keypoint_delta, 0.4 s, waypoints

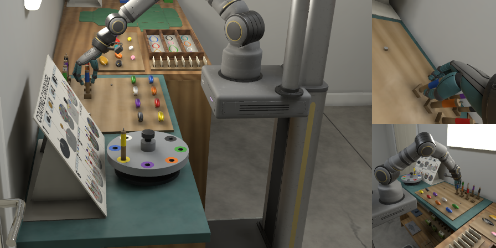R -306 713 1827, 0 100 -1, -94 0 -35, 24, tips 13 21 105, 20 57 106, 6 57 105. Base. Camera 785, 2 43 90, 100 -5 0

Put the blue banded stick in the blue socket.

R500500500486500494514500505t500508500i500491499m500492500 B500500500
